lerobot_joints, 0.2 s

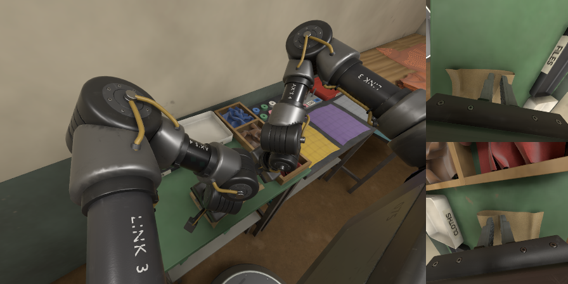R joints 101 13 -133 139 -69 -43 122, 419 -193 30, 43 -1 -90, -90 -3 -43, 14. L joints 100 -12 -122 121 -72 -27 134, 422 22 30, 43 0 -90, 90 3 43, 14. Torso joints 754. Base. Camera 198 175 615, 52 -43 -74, -60 -80 5
{"right_j1.pos": 100.5, "right_j2.pos": 12.9, "right_j3.pos": -132.6, "right_j4.pos": 138.6, "right_j5.pos": -68.8, "right_j6.pos": -43.4, "right_j7.pos": 121.5, "right_grip.pos": 13, "left_j1.pos": 100.3, "left_j2.pos": -11.6, "left_j3.pos": -122.3, "left_j4.pos": 120.9, "left_j5.pos": -71.8, "left_j6.pos": -27.4, "left_j7.pos": 133.9, "left_grip.pos": 13, "t1.pos": 754.0, "forward.pos": 0.0, "left.pos": 0.0, "turn_left.pos": 0.0}

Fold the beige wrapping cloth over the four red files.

{"right_j1.pos": 100.9, "right_j2.pos": 15.7, "right_j3.pos": -130.7, "right_j4.pos": 138.0, "right_j5.pos": -66.1, "right_j6.pos": -38.5, "right_j7.pos": 116.3, "right_grip.pos": 16, "left_j1.pos": 100.0, "left_j2.pos": -9.7, "left_j3.pos": -120.8, "left_j4.pos": 120.6, "left_j5.pos": -70.1, "left_j6.pos": -24.3, "left_j7.pos": 130.8, "left_grip.pos": 15, "t1.pos": 754.9, "forward.pos": 0.1, "left.pos": 0.0, "turn_left.pos": 0.0}
